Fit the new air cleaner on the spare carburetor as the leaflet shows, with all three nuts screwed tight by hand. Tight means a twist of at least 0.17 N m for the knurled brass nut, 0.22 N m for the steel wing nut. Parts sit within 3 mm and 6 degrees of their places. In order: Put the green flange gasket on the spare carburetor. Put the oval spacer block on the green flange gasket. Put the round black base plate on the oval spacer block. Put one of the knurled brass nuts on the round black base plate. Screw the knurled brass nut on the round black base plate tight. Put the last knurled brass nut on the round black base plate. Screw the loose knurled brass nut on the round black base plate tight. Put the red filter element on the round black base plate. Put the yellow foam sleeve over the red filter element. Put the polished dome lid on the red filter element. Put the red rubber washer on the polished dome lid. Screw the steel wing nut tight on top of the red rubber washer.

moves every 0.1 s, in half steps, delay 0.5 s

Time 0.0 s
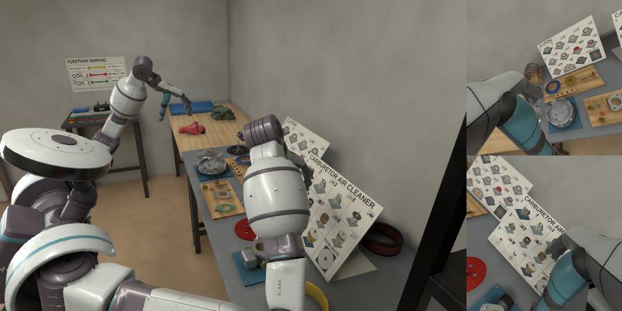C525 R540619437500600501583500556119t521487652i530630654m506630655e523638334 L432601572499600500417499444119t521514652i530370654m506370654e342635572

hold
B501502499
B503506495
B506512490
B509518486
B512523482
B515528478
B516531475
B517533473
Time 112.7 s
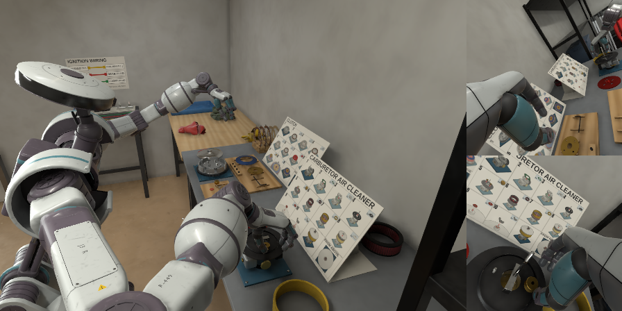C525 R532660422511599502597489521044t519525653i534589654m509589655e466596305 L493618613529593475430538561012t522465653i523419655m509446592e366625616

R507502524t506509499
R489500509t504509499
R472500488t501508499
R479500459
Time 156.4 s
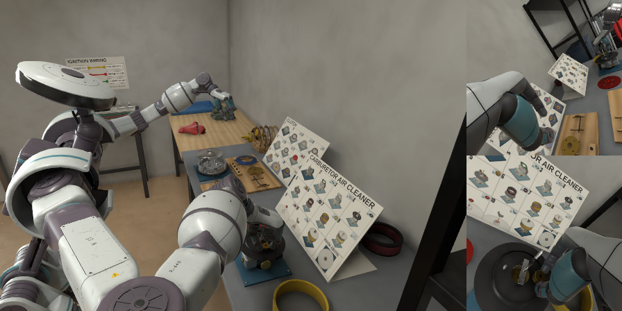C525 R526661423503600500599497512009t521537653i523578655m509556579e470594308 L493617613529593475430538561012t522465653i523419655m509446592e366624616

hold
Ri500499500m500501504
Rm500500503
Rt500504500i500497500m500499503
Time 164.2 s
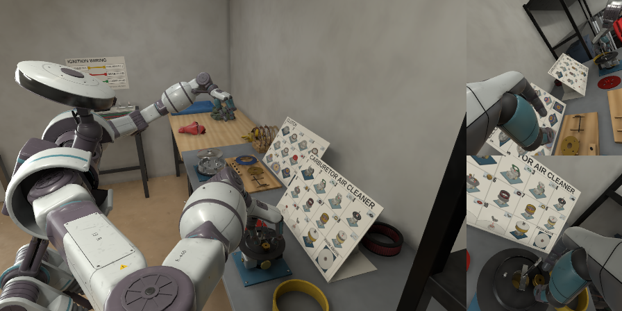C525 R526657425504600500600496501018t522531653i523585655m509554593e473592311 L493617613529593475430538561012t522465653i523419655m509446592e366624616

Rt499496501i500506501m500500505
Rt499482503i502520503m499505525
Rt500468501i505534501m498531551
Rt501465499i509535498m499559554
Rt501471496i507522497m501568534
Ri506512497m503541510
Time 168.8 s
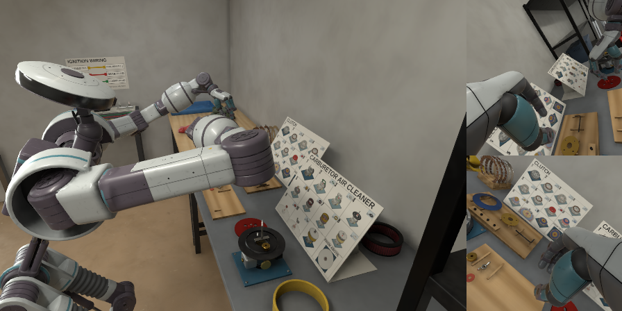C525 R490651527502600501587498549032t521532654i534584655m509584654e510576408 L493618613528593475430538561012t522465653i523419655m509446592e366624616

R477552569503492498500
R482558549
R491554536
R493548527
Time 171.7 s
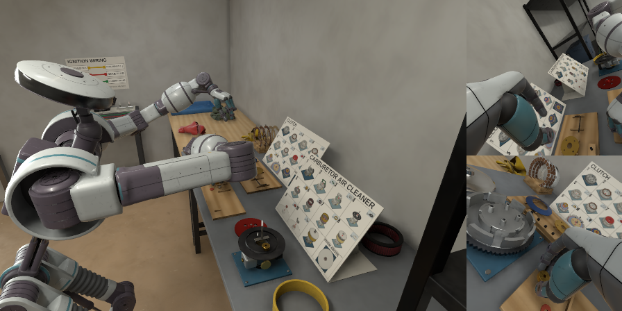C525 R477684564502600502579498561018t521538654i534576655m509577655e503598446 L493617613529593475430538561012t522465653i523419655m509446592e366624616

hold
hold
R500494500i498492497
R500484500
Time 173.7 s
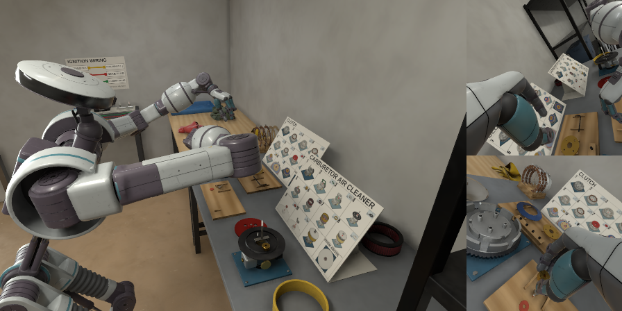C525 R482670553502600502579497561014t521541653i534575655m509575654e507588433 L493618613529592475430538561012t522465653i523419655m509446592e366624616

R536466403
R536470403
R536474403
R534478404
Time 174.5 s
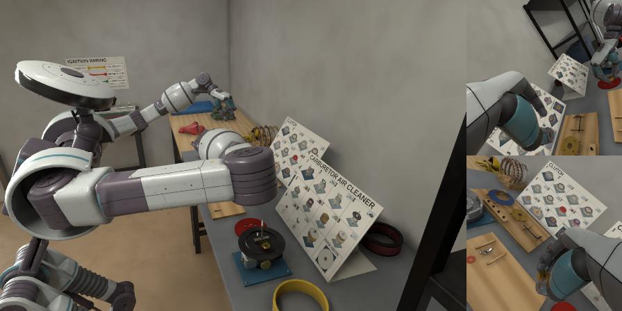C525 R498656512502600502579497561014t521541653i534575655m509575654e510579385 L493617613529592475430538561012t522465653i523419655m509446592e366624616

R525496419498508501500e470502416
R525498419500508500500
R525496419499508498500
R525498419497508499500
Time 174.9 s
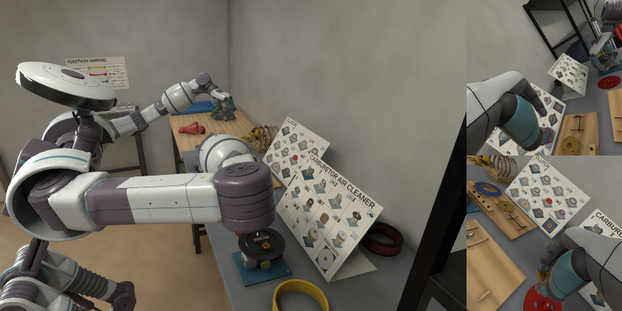C525 R504652493502600502581497558014t521541653i534575655m509575654e505578364 L493617613529592475430538561012t522465653i523419655m509446592e366624616

R525498419498508501500e456508419
R525498419500508500500e451512420
R523498420500508500500e450514425
R524502421499508498500e450516430
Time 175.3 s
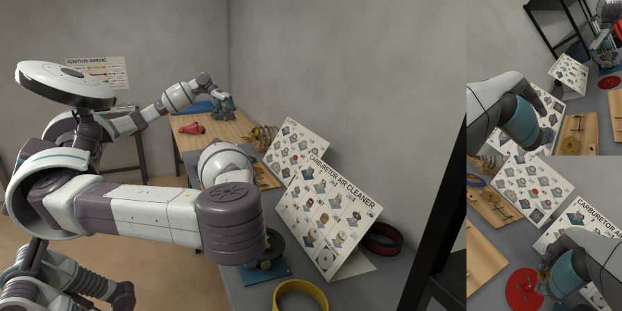C525 R510652475503600502585497553014t521541653i534575655m509575654e497580345 L493618613529592475430538561012t522465653i523419655m509446592e366624616

R519512433
R514520448498502501500
R514524460
R511524468
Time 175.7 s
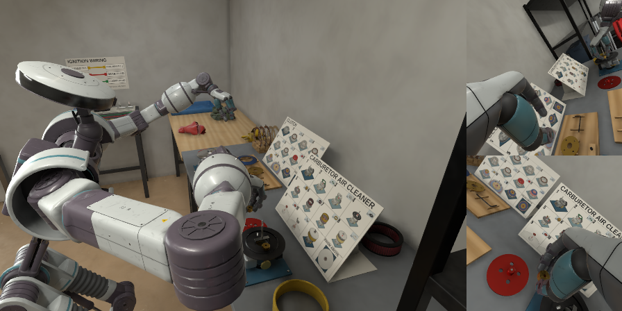C525 R515651457503600501588497548014t521541653i534575655m509575654e487583328 L493617613529592475430538561012t522465653i523419655m509446592e366624616

R505516481
R500506493
hold
hold
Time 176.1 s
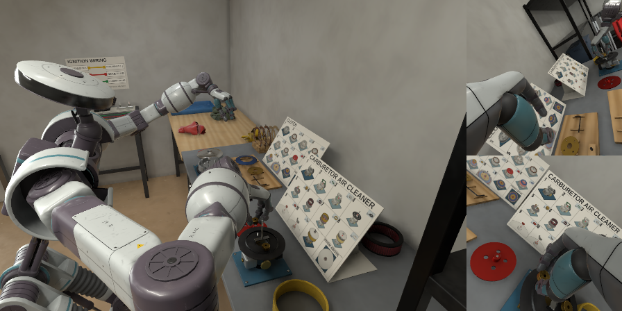C525 R519655445503600501589497546014t521541653i534575655m509575654e479588317 L493617613529592475430538561012t522465653i523419655m509446592e366624616

R503504501
R503508501
R503510501
R503508501
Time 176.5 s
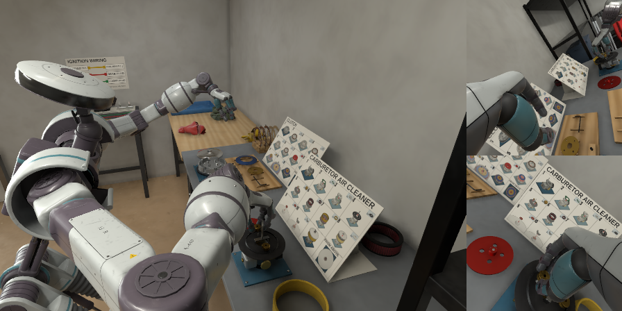C525 R519657442503600501589497546014t521541653i534575655m509575654e477589315 L493617613529593475430538561012t522465653i523419655m509446592e366624616

R500508500
R500510500
R500510500
R500508500
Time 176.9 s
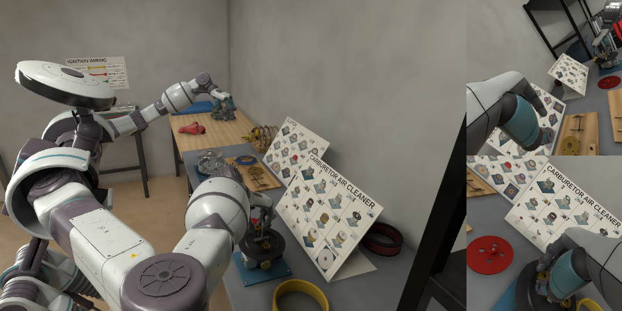C525 R520659442503600501589497546014t521541653i534575655m509575654e477590315 L493617613529593475430538561012t522465653i523419655m509446592e366624616

hold
R500502500
hold
hold
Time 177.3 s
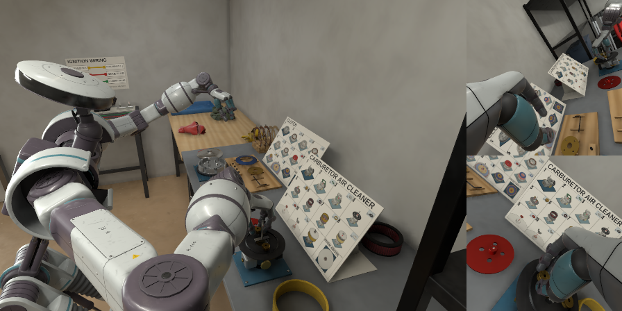C525 R520660442503600501589497546014t521541653i534575655m509575654e478591316 L493617613529593475430538561012t522465653i523419655m509446592e366624616

R501500502500516500500e511494512
R501500502500532500500
R499500503499538498500
R499500503499538498500e530490536
R501500502500536500500
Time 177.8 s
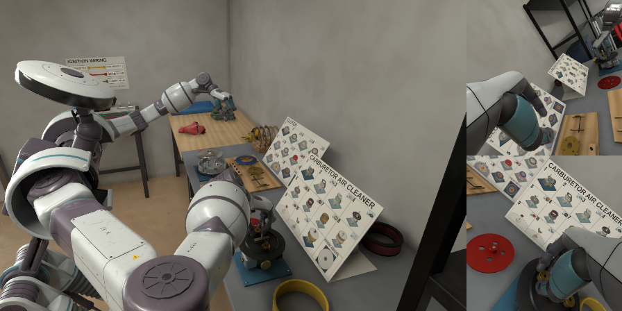C525 R520661442503600501589497546014t521541653i534575654m509575654e478591315 L493617613529593475430538561012t522465653i523419655m509446592e366624616

R501498502499534498500
R501498502497522499500
hold
R501498502500502500500
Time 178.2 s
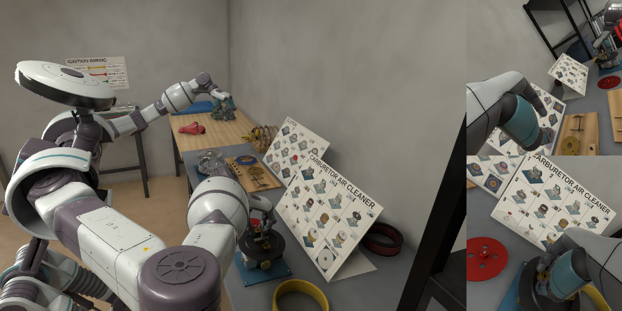C525 R520661442503600500598497522014t521541653i534575654m509576654e483589321 L493618613529593475430538561012t522465653i523419655m509446592e366624616

hold
hold
R501500502t502512497i499494499m499495498
Rt501504499i500498499m500498499
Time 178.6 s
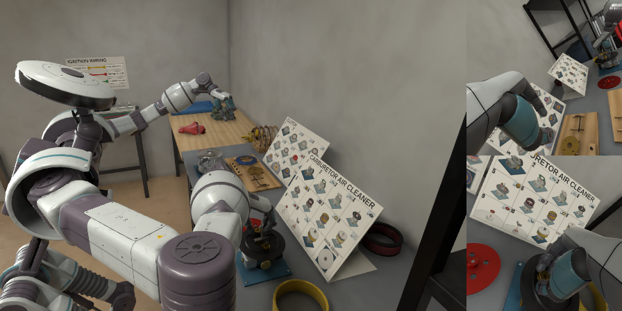C525 R520661442503600499600497506014t521540653i534575654m509575654e487588326 L493618613529593475430538561012t522465653i523419655m509446592e366624616

Rt500499500i500501500m500501500
hold
Ri500501500m500501500
Rt501499500i500501500m500501500
Rt501497500i500504500m500503500
Rt501493500i500507500m500507500
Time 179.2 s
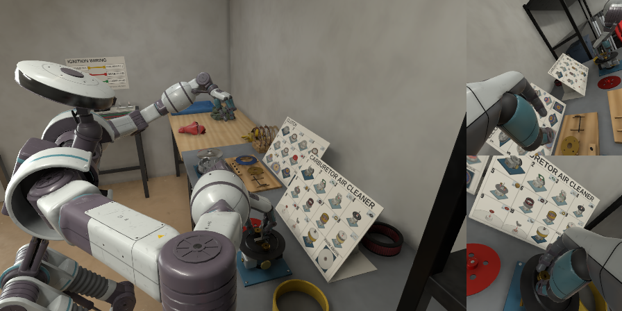C525 R520661442503600499600497506015t521540654i534575655m509576654e487588327 L493617613529593475430538561012t522465653i523419655m509446592e366624616

Rt502489500i500510500m500510500
Rt502485499i500510500m500510500
Rt503484500m500506500
Rt503484500
R497500499500498500500t500498500
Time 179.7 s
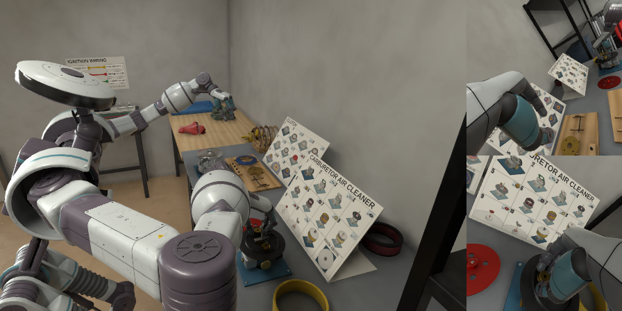C525 R520661442503600499600497506022t520537653i534580655m509580655e487588327 L493617613529593475430538561012t522465653i523419655m509446592e366624616

R501498497501488497500t499504501
R504498495502478496500t499506501
R506498494502474496500
R503498494501472495500e472504463
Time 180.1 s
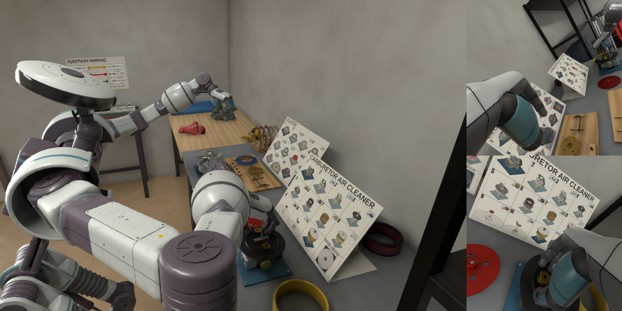C525 R520661443503600499600497506047t522522653i534589655m509589655e487588327 L493618613529593475430538561012t522465653i523419655m509446592e366624616

R504498495503472494500t499502500
R504498495504472495500
R504498495504472495500
R504498495504474495500t500499500
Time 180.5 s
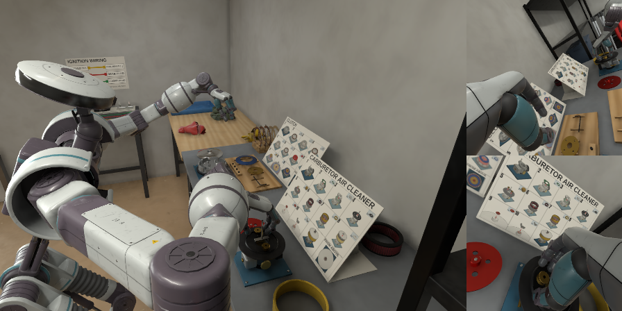C525 R521661442505600501598495519044t522526653i534589655m509590655e483590322 L493617613529592475430538561012t522465653i523419655m509446592e366624616

R508500493502484496500t500499500
R512504493
R525504499
R533502509
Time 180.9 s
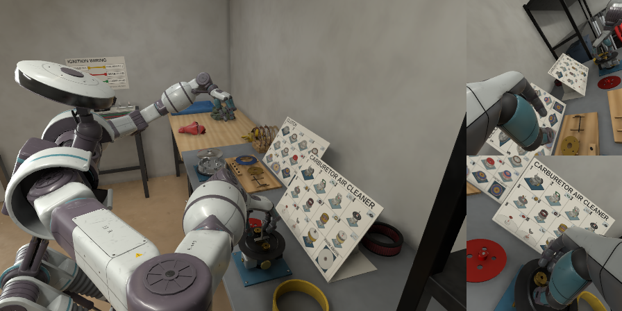C525 R522660441509599504591490539042t521527653i534589655m509590655e477591315 L493618613529592475430538561012t522465653i523419655m509446592e366624616

R518500511
R496500509t501502500
R485500513e510492510
R482500520t504504500
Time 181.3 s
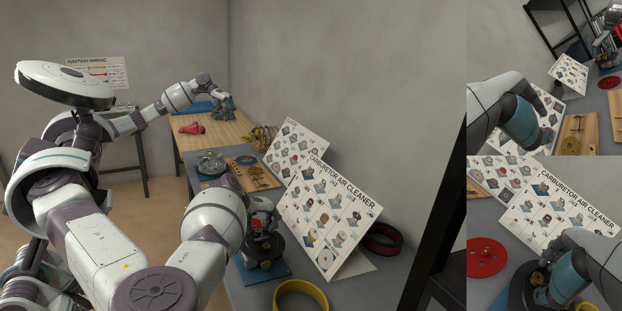C525 R525660440511599505588488545043t521526653i534589655m509590655e474593312 L493617613529593475430538561012t522465653i523419655m509446592e366624616

R485500525t506505500
R492500530t508506499
R499500531t508508499
R502498524t506510499
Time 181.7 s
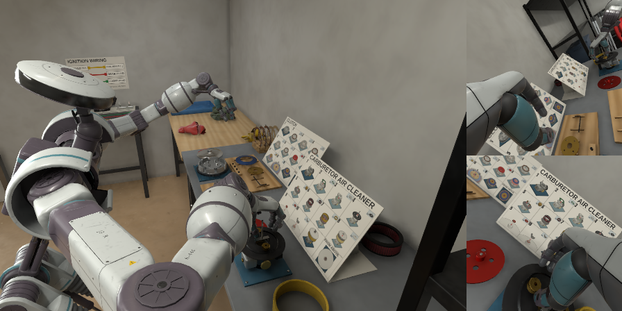C525 R526660442511599505588488545045t517524653i534589655m509590655e476592314 L493617612529593475430538561012t522465653i523419655m509446592e366624616

R487498505t507512499
R476498486t510514499
R490498467t510513499
R514498457t509507499
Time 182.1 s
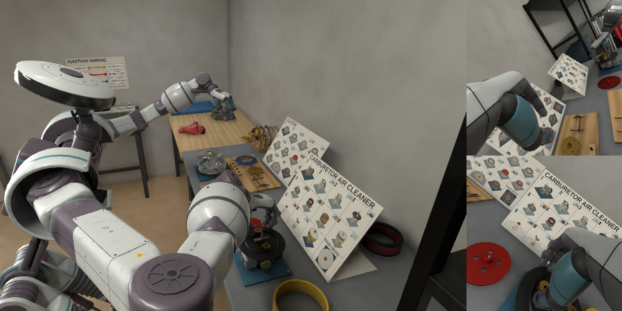C525 R523660447510599505588488546049t519520653i534589655m509590655e480591318 L493617613529593475430538561012t522465653i523419655m509446592e366624616

R532500472e483498482
R539500496t498502499
R526500508t496504499
R505504513t496509499
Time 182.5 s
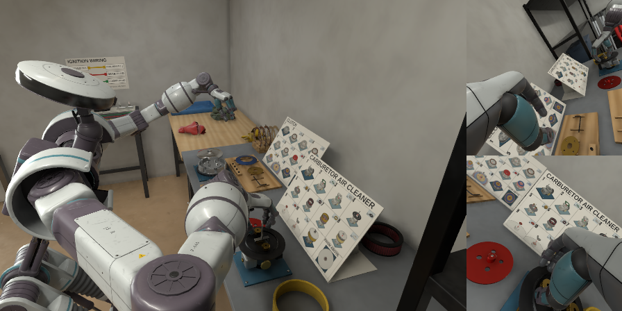C525 R521660444511599505588488546038t524531653i534589655m509590655e477592315 L493618613529593475430538561012t522465653i523419655m509446592e366624616

R491502517t498511499
R487500521t500512499
R489500525
R494502529t506512499
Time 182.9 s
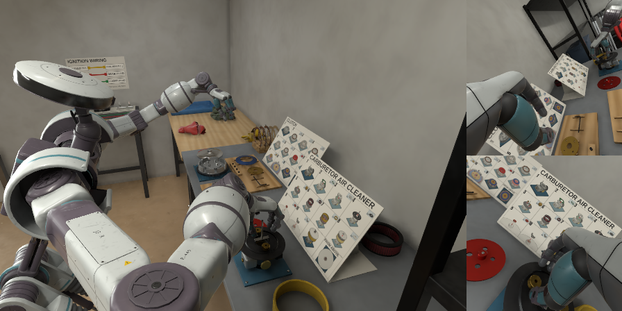C525 R526660441510599505588488546047t525522653i534589655m509590655e475592313 L493617612529592475430538561012t522465653i523419655m509446592e366624616

R502502531t507513499
R504500528t507515499
R491500508t506516498
R479500487t509518498
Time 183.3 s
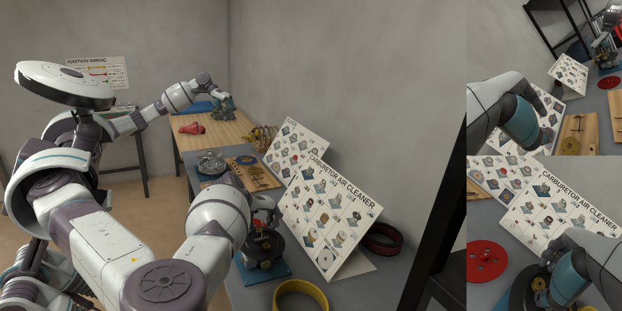C525 R524660444510599505588488546046t517523653i534589655m509590655e478591315 L493617612529593475430538561012t522465653i523419655m509446592e366624616

R493500467t510516498e469504467
R517498458t509510498e465502463
R535498473t503506498
R543500494t498505498
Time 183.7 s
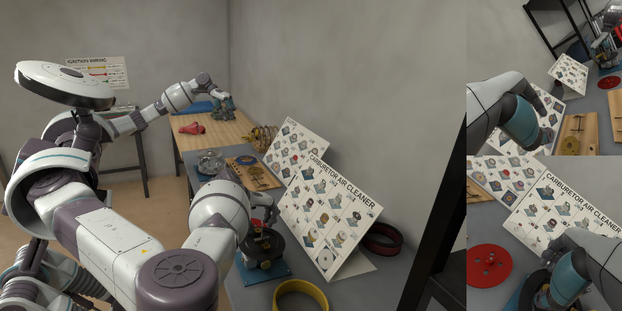C525 R522660447510599505588489546045t517524654i534589655m509590655e480591318 L493617613529593475430538561012t522465653i523419655m509446592e366624616

R527500507t496508498
R507502512t496511498
R490500519t500512498
R484498523
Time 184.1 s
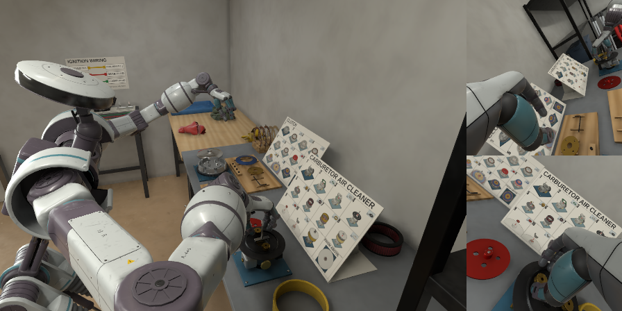C525 R524660441511599505588488546040t529529653i534589655m509590655e475592313 L492617613529592475430538561012t522465653i523419655m509446592e366624616

R487498529t506511499
R495500531t509511499
R503500533t510513499
R504500528t509515499
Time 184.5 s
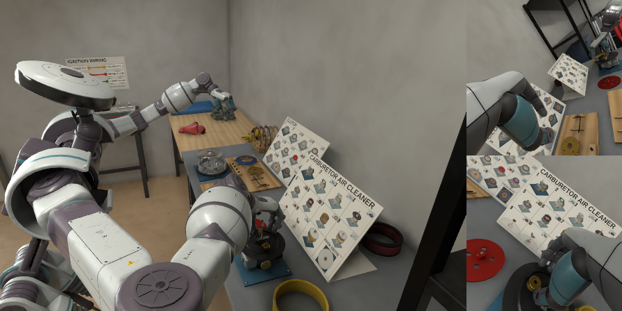C525 R526660442510599505588488546043t517526653i534589655m509590655e476592314 L493617612529593475430538561012t522465653i523419655m509446592e366624616

R491500508t507516498
R480500489t510518498e488500486
R493500467t511517498e470502469
R517498458
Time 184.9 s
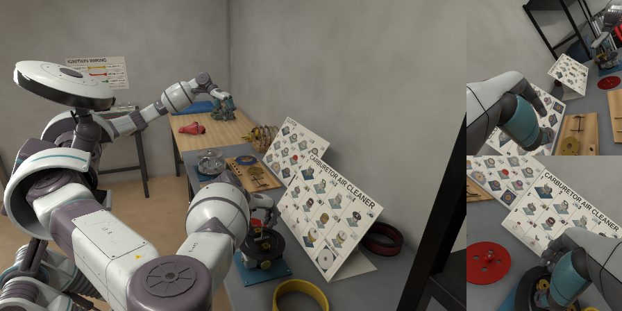C525 R523660447510599505588488546046t520523653i534589655m509590655e480591318 L493617612529593475430538561012t522465653i523419655m509446592e366624616

R535498473t504506498
R541500495t497505498
R527502507t495508498
R508502514t495512498
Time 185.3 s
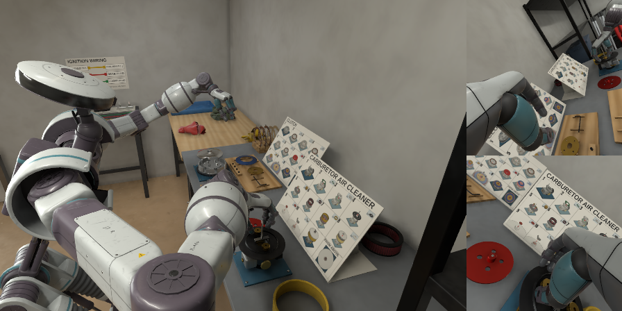C525 R521661444511599505588488546036t525533653i534589655m509590655e477591315 L493618613529593475430538561012t522465653i523419655m509446592e366624616

R492500518t497514498
R486498524
R490500527
R495500531t508513499
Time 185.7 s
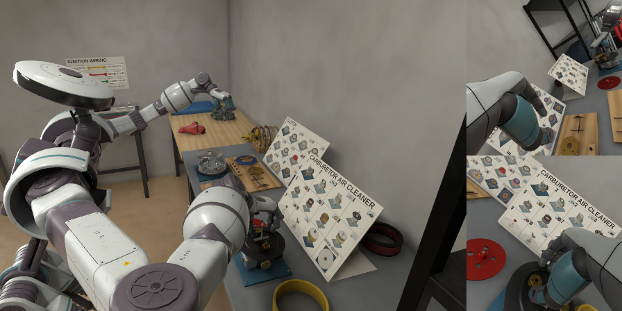C525 R526660441510599505588489546045t525524653i534589655m509590655e475592313 L493617612529592475430538561012t522465653i523419655m509446592e366624616

R503500533t509514498
R505500529t509516498e523490524
R492500507t507517497e503492505
R480500489t510519497
